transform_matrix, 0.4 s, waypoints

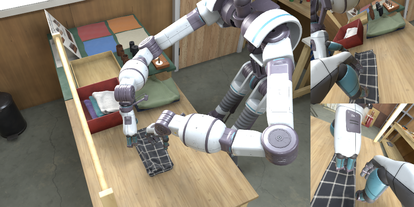R 704 119 98, -10 -16 -98, 36 91 -19, 52, tips 21 22 153, 30 94 155, 6 94 155. L 596 208 98, -11 15 -98, -44 88 18, 51, tips 21 -22 153, 30 -94 155, 6 -94 155. Base. Camera 868 1005 1221, -22 -67 -71, -94 35 -4
right matrix: -0.927 0.361 -0.098 0.704 0.373 0.914 -0.163 0.119 0.031 -0.188 -0.982 0.098; gripper: 0.052; thumb: 0.021 0.022 0.153; index: 0.030 0.094 0.155; middle: 0.006 0.094 0.155
left matrix: -0.891 -0.440 -0.110 0.596 -0.452 0.879 0.152 0.208 0.030 0.185 -0.982 0.098; gripper: 0.051; thumb: 0.021 -0.022 0.153; index: 0.030 -0.094 0.155; middle: 0.006 -0.094 0.155
base: 0.000 0.000 0.000

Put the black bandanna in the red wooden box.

right matrix: -1.000 0.015 0.007 0.686 0.015 1.000 -0.020 0.160 -0.008 -0.020 -1.000 0.059
left matrix: -0.995 -0.101 -0.003 0.583 -0.101 0.995 0.016 0.167 0.002 0.017 -1.000 0.057; gripper: 0.052
